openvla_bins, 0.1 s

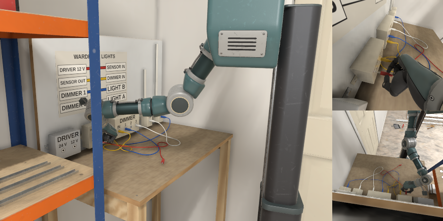R -287 142 1211, -39 83 41, 63 -9 78, 1, tips 18 34 106, 19 57 108, 7 45 64, -10 43 57, -22 41 52. Base. Camera 442, 2 -98 -21

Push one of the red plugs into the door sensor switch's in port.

126 128 129 128 128 128 1 128 128 128 128 128 128 128 128 128 128 128 128 128 128 128 128 128 128
